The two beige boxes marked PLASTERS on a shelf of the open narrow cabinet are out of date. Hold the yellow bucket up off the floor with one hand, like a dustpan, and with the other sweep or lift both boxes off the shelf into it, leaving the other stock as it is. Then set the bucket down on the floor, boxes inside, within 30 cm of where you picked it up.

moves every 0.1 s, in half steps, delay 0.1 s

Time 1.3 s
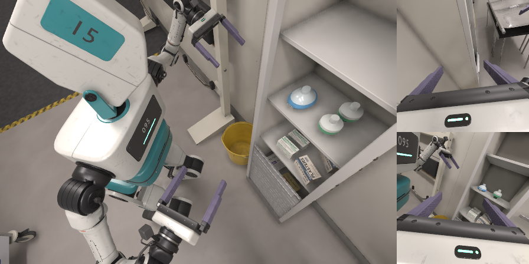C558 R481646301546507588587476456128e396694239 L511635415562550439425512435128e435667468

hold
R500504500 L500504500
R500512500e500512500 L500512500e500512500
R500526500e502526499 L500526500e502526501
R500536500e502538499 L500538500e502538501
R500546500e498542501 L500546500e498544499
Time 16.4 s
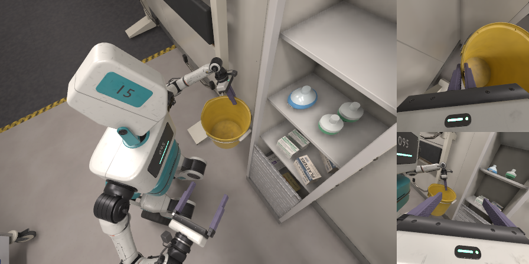C558 R482686301546507588587476456128e396734239 L517739439536589473456491411009e428718461

R527506501498506508500 L507444454496532486500e514464523
R549514503494512513500 L506444448496532486500
R569520505493518519497 L504444441494532486500
R581522506490522522500 L501444430491530487500
R585522507489524524496 L498444416491528489500
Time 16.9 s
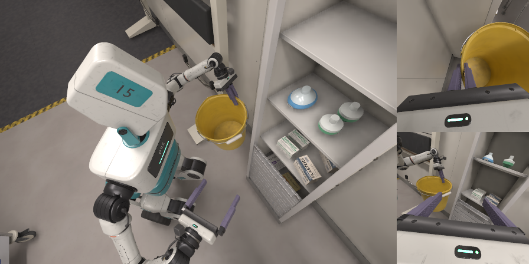C558 R499691302556521580583487445124e406729233 L519724422537583458430496429009e434713465

R587522508491524526500e580472489 L495456405487522494500
R585522509491524524500e585476501 L489470399485514500500
R582524511489524524500e585476509 L486484403484506504500
R580524510489526524496 L486494409486500506500
R580524512489526524500 L488500418487496509500
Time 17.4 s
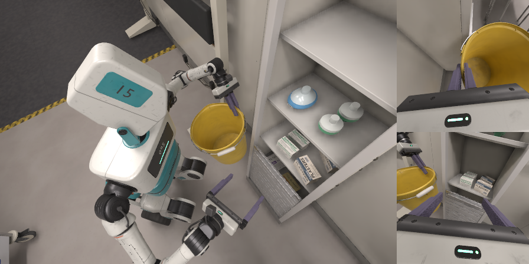C558 R519697305564540565572498430120e429722234 L516719398534578448424490435009e441709466

R577524513490526522500 L491502421487496511500
R575524515490526522500 L492504419486496513500
R572524516490526522496 L492504417486494513500
R560522517491522518500 L492504423487494511500e545444510
R546518515492518512500 L495502430487496511500e544428512
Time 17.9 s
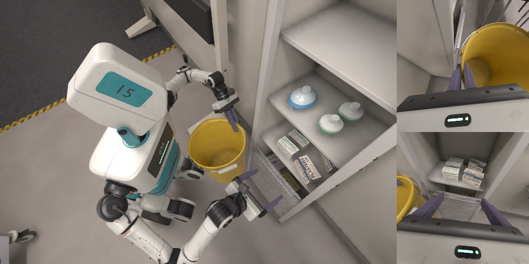C558 R540704309567560544553504415116e450713243 L513721374530576442430477433009e451699470

R540514513493518510500 L496502434489496511500e548438501
R539514515493518510500 L497504437489494511500e552494477
R537516517493516510500 L497508435489494511500e555556453
R535516516493516510500 L499508429487494511500
R534514518493518510497 L503512422487492509500
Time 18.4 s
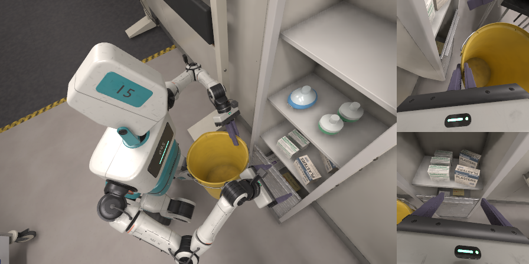C558 R550708313566569530540502408116e460707253 L513723359528575440436468430009e465701463

R532514519493518509500 L512526412491490510500
R527512516494514507500 L523540411498488508500
R518508511496510505500 L531552417503486505500
R508504508498506501500 L540560430508484500500
L548568447513484497500
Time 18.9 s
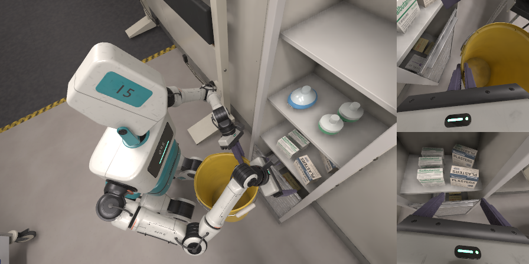C558 R556711317565574519528500404113e466702262 L520736337535578448447471420009e481718436

L548564463516486496500
L541556478514488496500
L532540488507490496500
L522526494502494499500
L513512497500498500500
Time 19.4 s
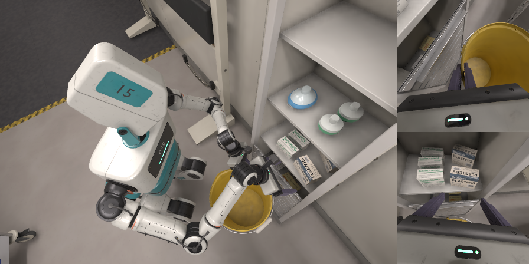C558 R556711317565574519528500404113e466702262 L530750330544582465455486412009e485722422

hold
R500500500
L498496499495500503500
hold
L500498500
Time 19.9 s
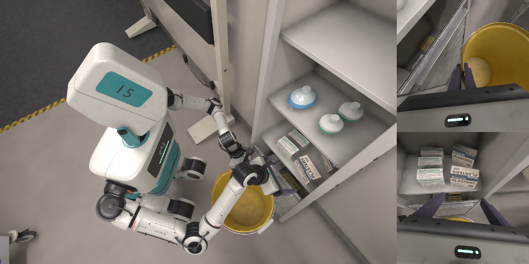C558 R556711317565574519528500404113e466702262 L530750330544583464455486412009e485722422

R508502502
R519506505
R534510512499498502500
R551514518
R560516523499498502500
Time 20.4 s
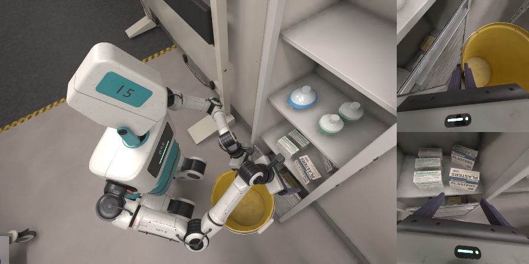C558 R563713319564575519529500404113e468699266 L531750331544583465455486412009e485722422

R559518521
R551516516
R544514514500500500500
R532512511
R521506508e507480510
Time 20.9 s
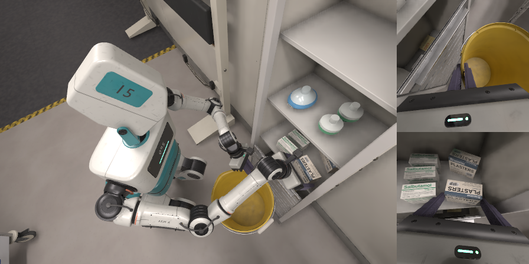C558 R576718324562576520530500404113e473692276 L531750330544583465455486412009e485722422

R512502503
hold
hold
hold
hold
